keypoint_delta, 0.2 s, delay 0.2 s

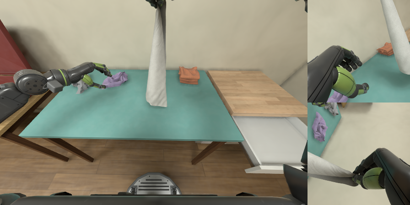R 14 26 431, 26 58 77, -95 1 31, 0, tips 17 43 125, 20 54 126, 4 46 125, -12 47 122, -27 49 109. L -220 283 392, 48 80 36, -39 57 -73, 43, tips 15 -17 125, 21 -76 126, 4 -76 125, -12 -77 122, -28 -78 109. Base. Head 0 48. Camera 1370, 0 74 67, 100 0 0

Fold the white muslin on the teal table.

R500500500t501519492i499487495m500496498r500500500l500501500 L500500500502497503498503497t500500500i500500500m500500500r500500500l500500500 B500500500 E501500
